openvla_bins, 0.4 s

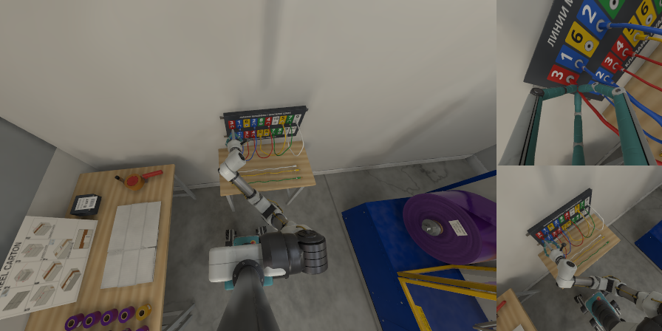R -93 -195 1051, -12 -59 80, 6 80 60, 4, tips 0 -11 200, 7 0 196, -7 1 196. Base. Camera 1137, 0 -45 -89

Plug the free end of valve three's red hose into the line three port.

127 126 130 160 124 130 11 128 128 128 128 128 128 128 128 128 128 128 128
